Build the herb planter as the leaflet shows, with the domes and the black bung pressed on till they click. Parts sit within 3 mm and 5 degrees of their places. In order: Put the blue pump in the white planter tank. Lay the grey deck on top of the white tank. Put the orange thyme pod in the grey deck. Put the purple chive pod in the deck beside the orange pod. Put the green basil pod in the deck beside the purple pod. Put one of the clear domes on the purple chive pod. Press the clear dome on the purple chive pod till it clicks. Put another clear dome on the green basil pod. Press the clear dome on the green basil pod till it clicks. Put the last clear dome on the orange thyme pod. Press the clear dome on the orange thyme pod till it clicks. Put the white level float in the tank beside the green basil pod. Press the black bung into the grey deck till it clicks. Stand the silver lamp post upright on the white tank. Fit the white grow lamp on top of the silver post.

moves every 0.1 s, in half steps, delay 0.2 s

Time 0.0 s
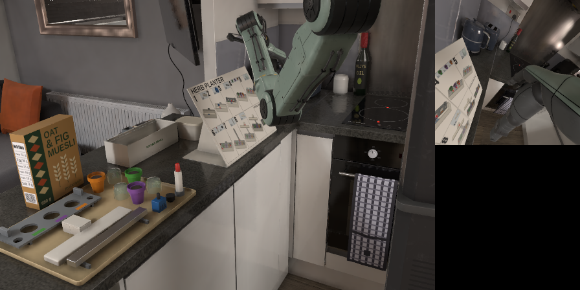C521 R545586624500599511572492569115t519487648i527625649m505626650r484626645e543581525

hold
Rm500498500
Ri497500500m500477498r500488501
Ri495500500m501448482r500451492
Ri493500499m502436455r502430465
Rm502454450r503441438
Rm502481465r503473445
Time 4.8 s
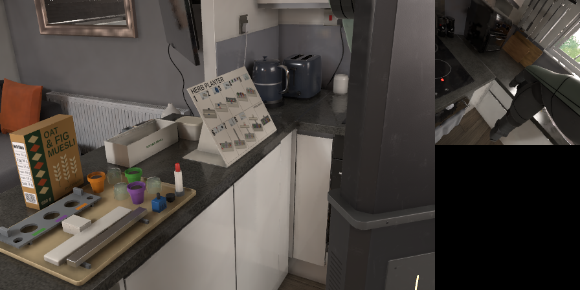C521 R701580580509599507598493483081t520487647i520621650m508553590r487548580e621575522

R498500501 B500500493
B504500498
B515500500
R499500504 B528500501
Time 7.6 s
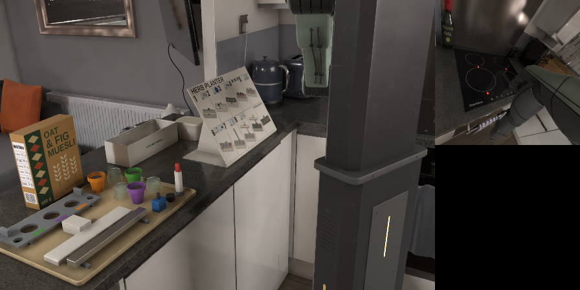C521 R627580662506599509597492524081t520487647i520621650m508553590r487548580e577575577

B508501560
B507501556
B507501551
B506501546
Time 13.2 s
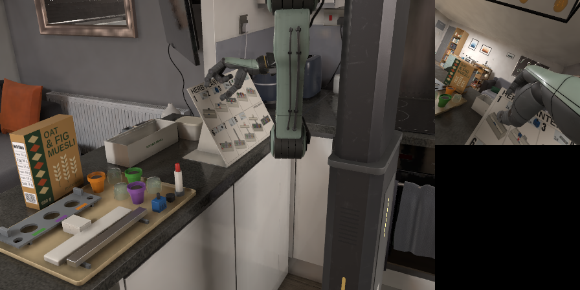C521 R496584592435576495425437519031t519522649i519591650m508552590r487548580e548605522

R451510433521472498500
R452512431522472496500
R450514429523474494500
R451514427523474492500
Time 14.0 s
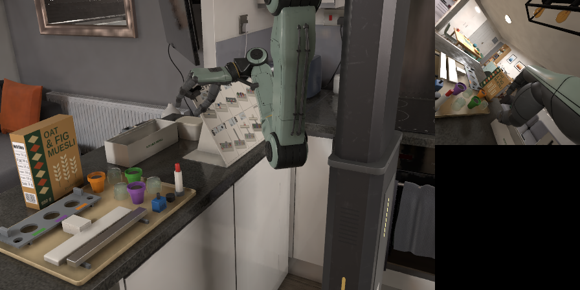C521 R474590561443582498424446464031t519522649i519591650m508552590r487548580e545606509

R457520420519476487500
R460522423517476486500
R464524425515478486500
R468526426513480485500
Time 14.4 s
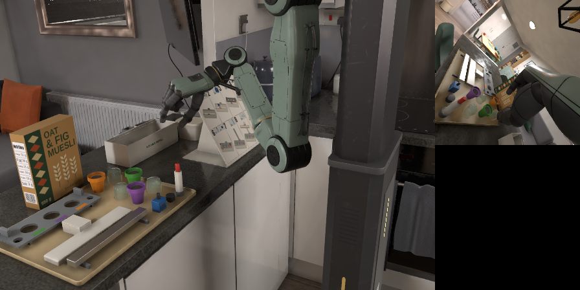C521 R465594543452588501428461442031t519522649i519591650m508552590r487548580e546606505

R472528427513482485500
R474532425511482484500
R479540425510480482500
R483550424510480480500
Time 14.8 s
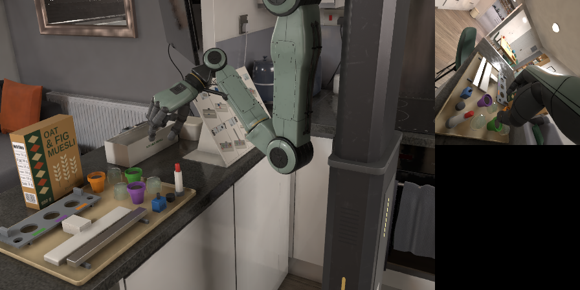C521 R458601527462592504435477428031t519522649i519591650m508552590r487548580e547606505

R487562431510480480500
R494574442508480480500
R499572460506484481500
R500558479504490487500
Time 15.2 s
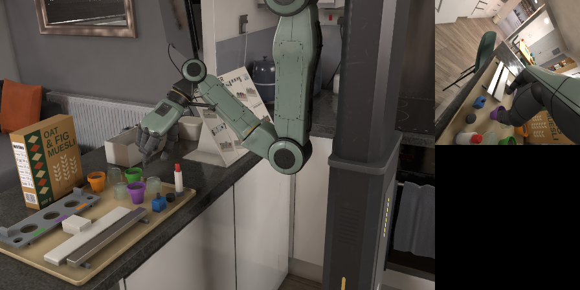C521 R455613511476597507445493417031t519522649i519591650m508552590r487548580e547606505

R500542494502494492500
R500526500
R500512500
R500504500500500500500
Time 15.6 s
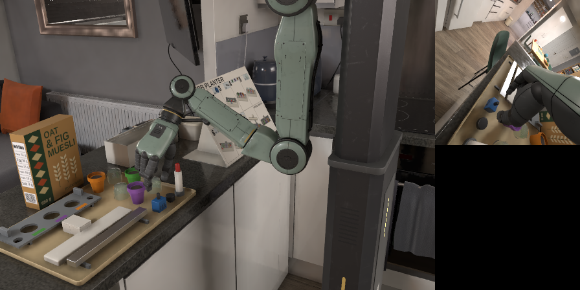C521 R456625507485598509451500413031t519522649i519591650m508552590r487548580e548606505

hold
hold
R501506498
R501516498498500499500
R501528498
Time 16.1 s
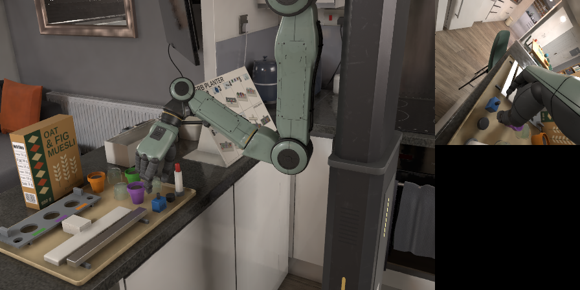C521 R456626507485598509451500413031t519522649i519591650m508552590r487548580e548606505

R501536498
R502540499
R501538498500498500500
R500528500
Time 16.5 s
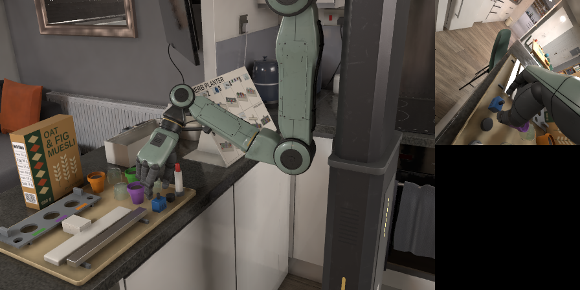C521 R456632506485599508451500413031t519522649i519591650m508552590r487548580e551606504

R500518500
R500508500
hold
hold
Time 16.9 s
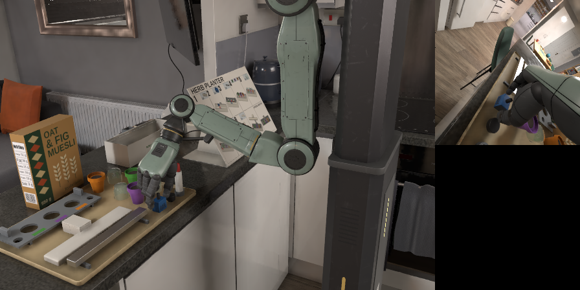C521 R456639506485599508451500413031t519522649i519591650m508552590r487548580e552606503

Rt500504500i500496500
Rt500506500i500494500
hold
Rt500504500i501494500
Rt500504500i501494500
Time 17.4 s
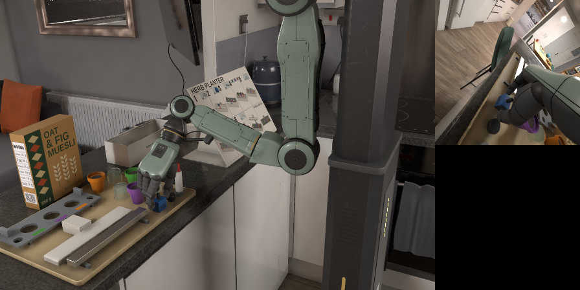C521 R456639506485599508451500413026t519525649i519588650m508552590r487548580e553606503

Rt500504500i501494500
Rt500504500i500494500
Rt500503499i500496499r500500499
Rt501510497i501489497m500500497r500500497
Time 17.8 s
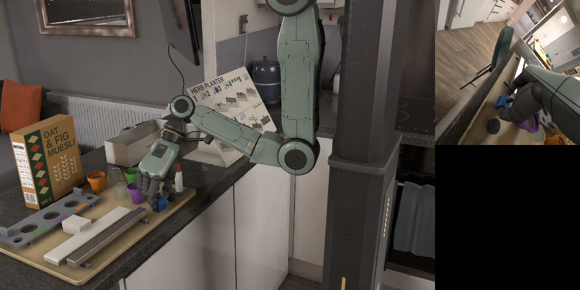C521 R456639506485599508451500413019t519529649i520582650m508552590r487548580e553606503

Rt502518496i503483495m500500496r500500496
Rt502519495i503482495
Rt502520495i503482495m500500496r500500496
R500494500m500500496
R500482500i502481495m500500496r500500497
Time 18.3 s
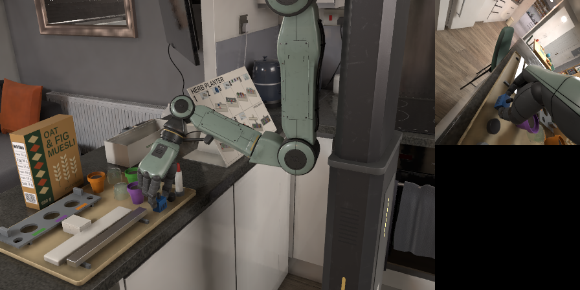C521 R456639506485599508451500413017t520530648i521580650m508552586r487548576e553606503

R499466502500506500500m500500496r500501497
R496452505500514500500
R492446514500522500500m500500496r500501497
R484446531500530500500
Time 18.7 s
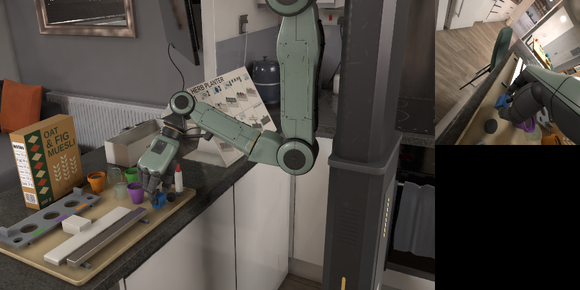C521 R456635506485599508450500414016t520531648i520580650m508552581r487549572e552606503

R477454543500534500500m500501497r500501497
R472464550501536498500
R473470555501538498500
R473474555502538501500t501519495m500501499r500501499
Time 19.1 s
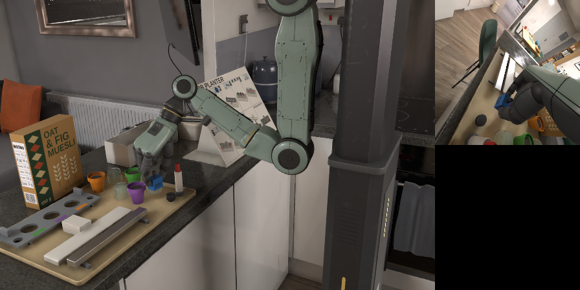C521 R453623513487599511433499426017t520531648i520580650m508553577r486550569e548606505

R473478555502536501500
R475482555500536500500
R476484553502536501500
R476486551502536501500
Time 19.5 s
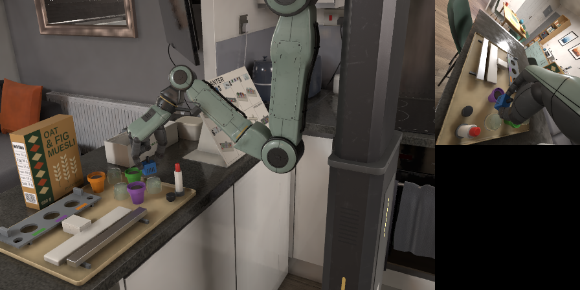C521 R447618525492599514414500449017t519531648i520580650m508554575r486551567e542606507

R479488550502538501500
R479490550502538501500
R479490550502536501500
R479490550502536501500
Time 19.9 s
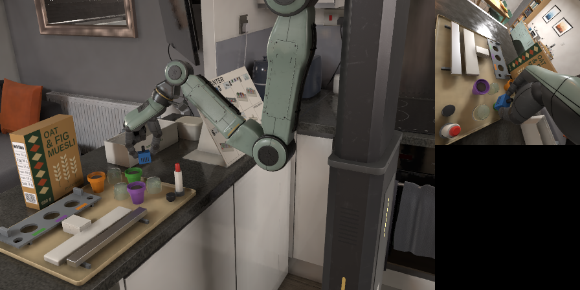C521 R442615537496599516403500475017t519531648i520580650m508554575r486551567e537605510

R482492547502536501500
R482494547502538501500
R482494545502538501500
R482494545502536501500
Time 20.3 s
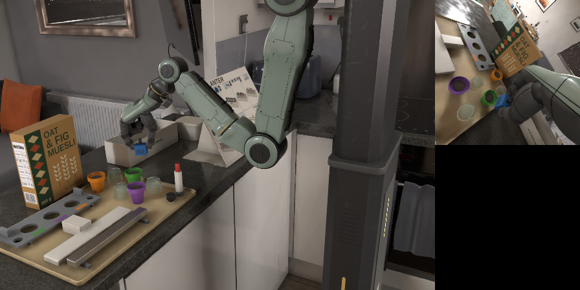C521 R438613548501599517400500504017t519531648i520580650m508554575r486551567e531605512

R484494545500536500500
R484496545500536500500
R484496545502536501500
R485496543502536501500
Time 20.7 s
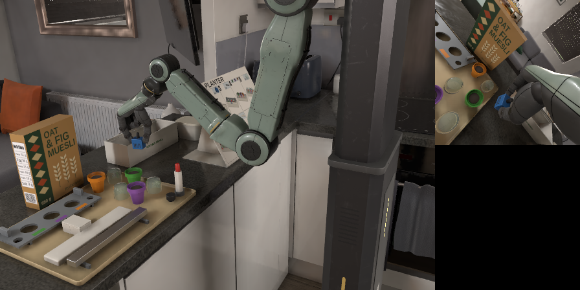C521 R434611559506599515405500532017t519531648i520580650m508554575r486551567e525603515

R485498542502536501500
R485500542502538499500
R487498544502538499500
R487500544500536500500
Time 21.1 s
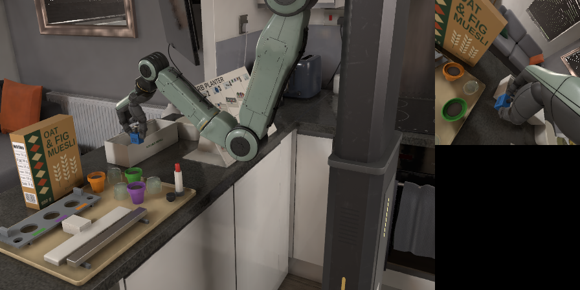C521 R431611569509599513418500558017t519531648i520580650m508554575r486551567e518601518

R487500542500536500500
R487500542502536501500
R487502542502536501500
R490502541502536501500
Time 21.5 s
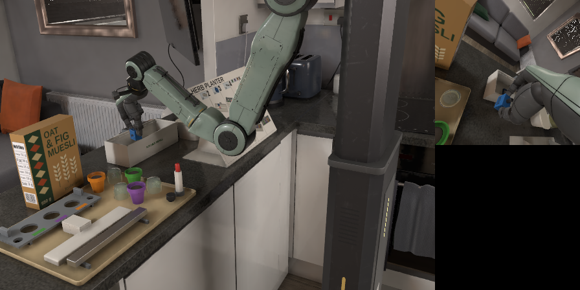C521 R428611578513599510438501579017t519531648i520580650m508554575r486551567e510598522

R490502541500536500500
R490504541500538500500
R490504541502538499500
R490504541502536499500
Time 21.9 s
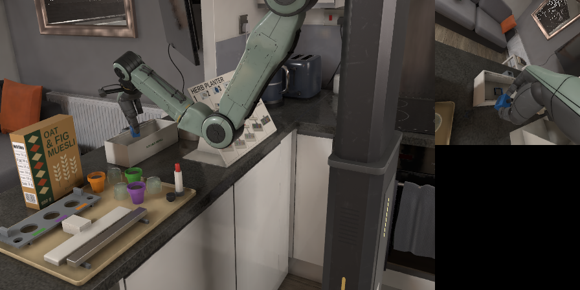C521 R426612587516599506463500593017t519531648i520580650m508554575r486551567e502594526

R490506539500536500500
R490508539500536500500
R492508539502536501500
R495508538502536501500
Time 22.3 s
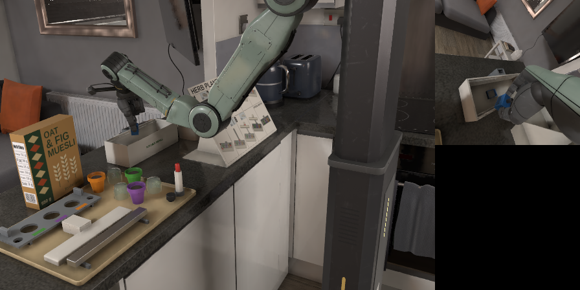C521 R424613595517598502488500599017t519531648i520580650m508554575r486551567e493587531

R495510536500536500500
R494510534500536500500
R494512534500536500500
R495512530500536500500
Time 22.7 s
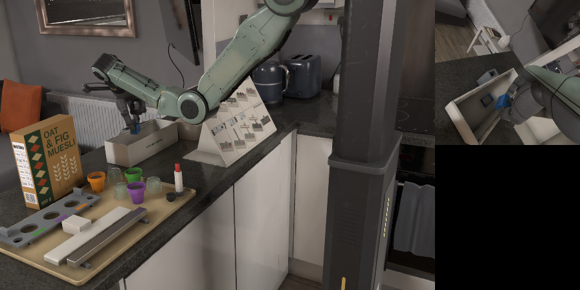C521 R422615605517598496520500598017t519531648i520580650m508554575r486551567e484579537

R498520522502532501500
R499534510502522501500
R501544502500512500500
R500548500
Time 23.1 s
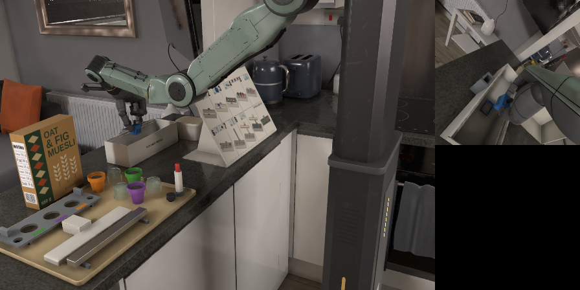C521 R421619611516598492546500589017t519531648i520580650m508554575r486551567e477568544

R500542500
R500526500
R500512500
R500504500
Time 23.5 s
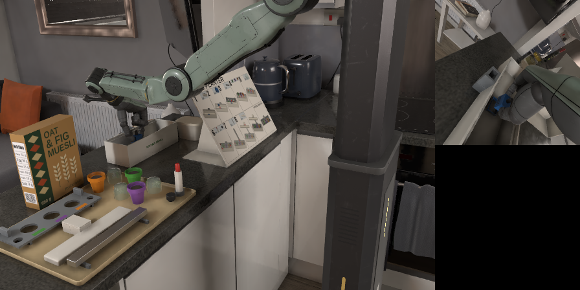C521 R421629612515598491551500586017t519531648i520580650m508554575r486551567e475565546

hold
hold
hold
R498504499502500499500
R498508499504500499500
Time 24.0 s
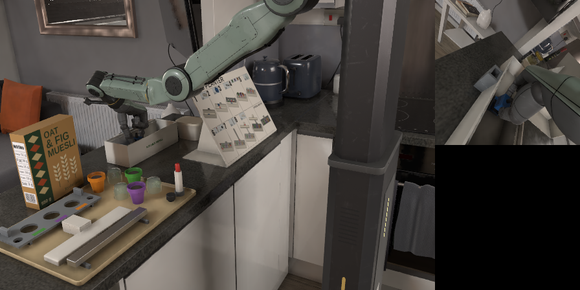C521 R421631612515598491550500586017t519531648i520580650m508554575r486551567e475565546

R498510499502500499500
R500510500
R500508500
R500512500t503518496i503481494
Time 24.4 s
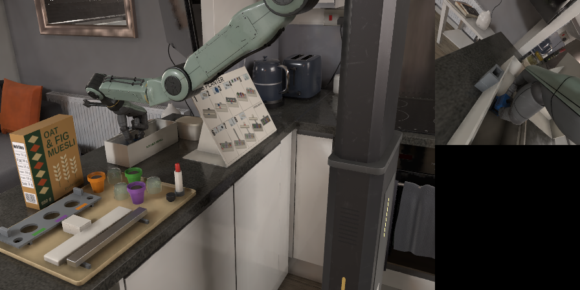C521 R421633612516598493551498586017t519531648i520580650m508554575r486551567e474565545

R500512500
R500510500
R500506500
R500504500
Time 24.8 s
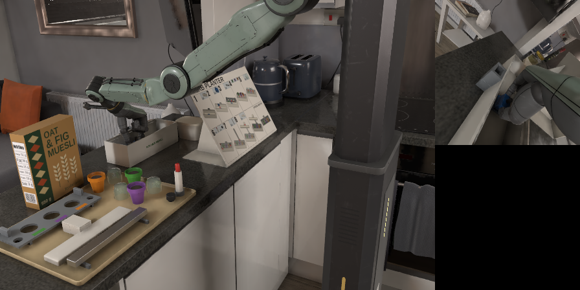C521 R421635612516598493551498586018t519530648i520579650m508554575r486551567e474564546

hold
hold
hold
Rt501510498i502491498
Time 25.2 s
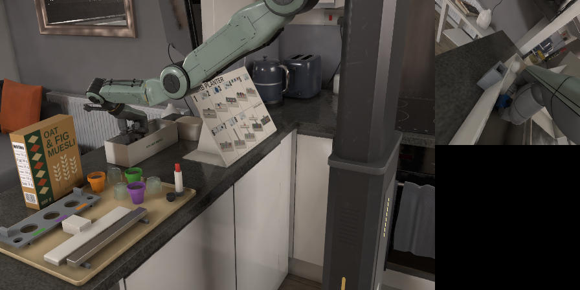C521 R421636612516598493551498586018t520530649i520579650m508554575r486551567e474564546

Rt501500500i500499500
Rt500499500i500501500
hold
Rt500499500i500501500
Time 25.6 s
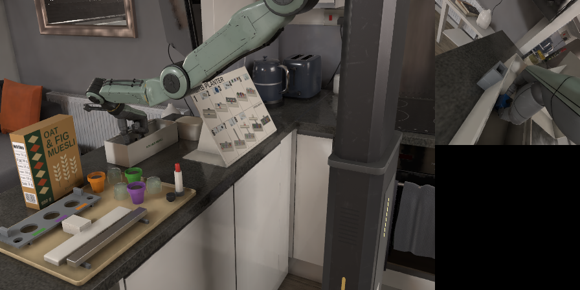C521 R421636612516598493551498586020t520529649i520580650m508554575r486551567e474564546

hold
R500500500t500495500i499505500m500500501r500500501
Rt500493500i499509500m500499506r500498506
Rt500491500i500511500m500499507r500497508
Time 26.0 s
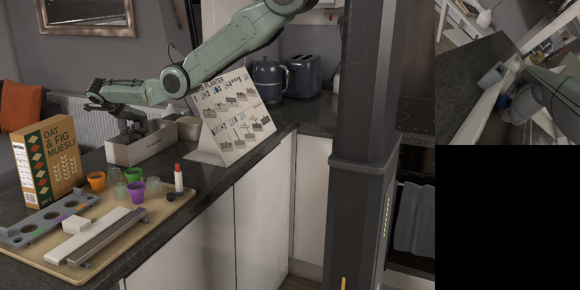C521 R421636612516598493551498586022t520527649i520582650m508554575r486551567e474564546

Rt500490500i500511500m500500507r500497508
Rt500489500i500511500m500500507r500499506
Rt500489500i500511500m500499506r500500504
Rt500489500i500511500m500499505
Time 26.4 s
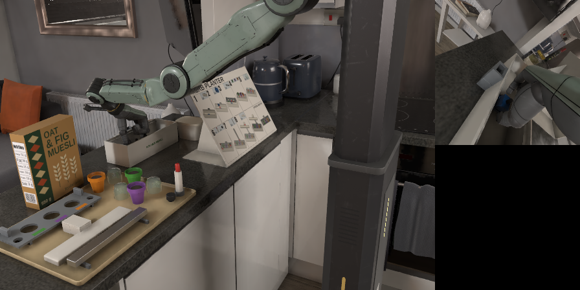C521 R421636612516598493551498586039t520516649i520595650m508553583r487548576e473563546

Rt500489500i500511500
Rt500489500i500511500r500500501
Rt500489500i500511500
Rt500489499i500510499
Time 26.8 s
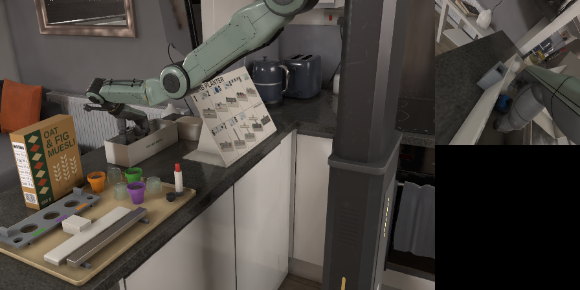C521 R421636612516598493551498586060t520502649i519610650m508552589r486548579e473563546

Rt500493499i500506499
hold
hold
R500494500
R500482500
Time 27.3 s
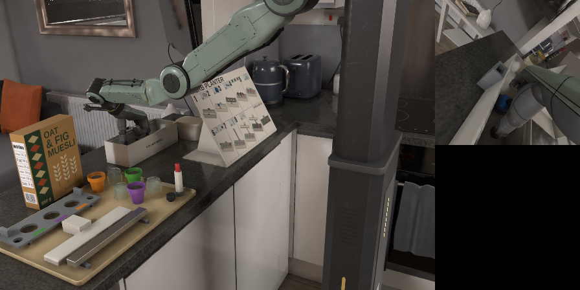C521 R421636612516598493551498586078t520490648i519621650m508552589r486548580e474563546

R500466500
R500446500
R499440496504498501500
R496448484508494507500
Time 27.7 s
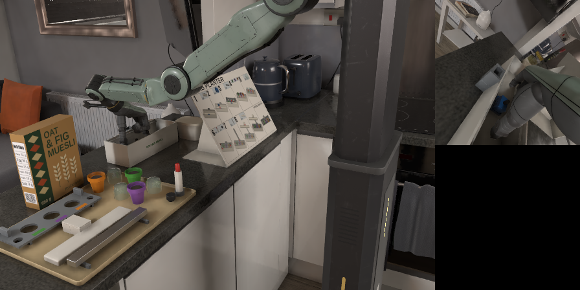C521 R421632612516598493550498586079t520490648i519622649m508552589r486548580e474565545

R495458475512490508500
R489462459516488511500
R482466440517484513500
R477472424518482516500
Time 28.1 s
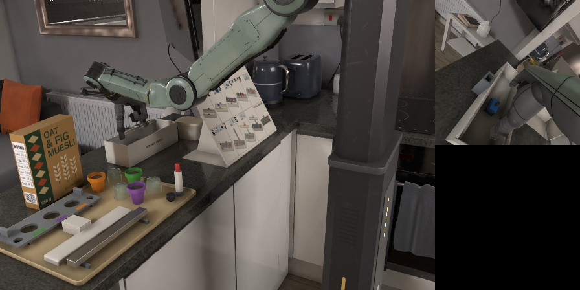C521 R420620609512599500547495588079t520490648i519622649m508552589r486548580e478572541

R470480412520482516500
R465488400520482518500
R464496397518484518500
R464504397514486517500
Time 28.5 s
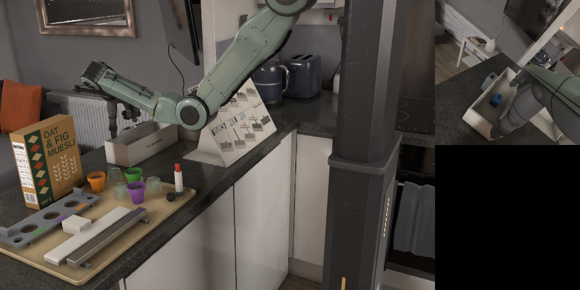C521 R414614594499599515536487592079t520490648i519622649m508552589r486548580e486583527

R463510399509490517500
R465514400506492516500
R465518400502494513500
R467520400501498511500
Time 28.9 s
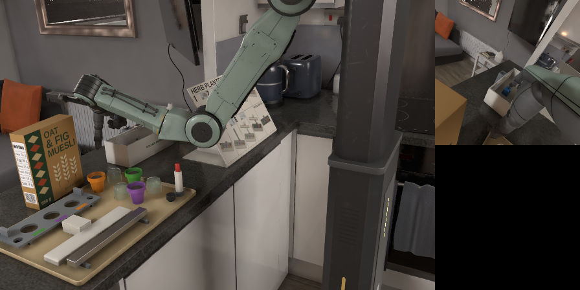C521 R407613574485596524529481594079t520490648i519622649m508552589r486548580e492590514

R467520400499502510500
R469522403497504510500
R471522402493504508500
R471520402492506506500
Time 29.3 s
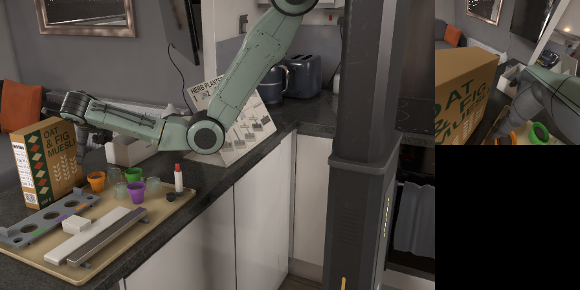C521 R398617549474593526529481594079t520490648i519622649m508552589r486548580e491590505

R473520402492508506500
R474520400490510505500
R475522401489512503500
R477520403489512503500
